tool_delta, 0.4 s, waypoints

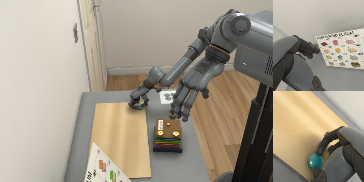R -15 998 1260, 1 100 -1, -99 0 -12, 13, tips 16 25 107, 26 65 109, 6 44 70, -13 40 62. L 140 491 635, 0 100 0, 79 0 61, 96, tips 17 13 122, 29 -106 123, 6 -107 125, -18 -107 121. Base. Camera 1858, -2 58 82, 100 3 0

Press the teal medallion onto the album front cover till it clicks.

R499500485500500500487t501508498i499490497m500500496r500500497 L500500500 B500500500
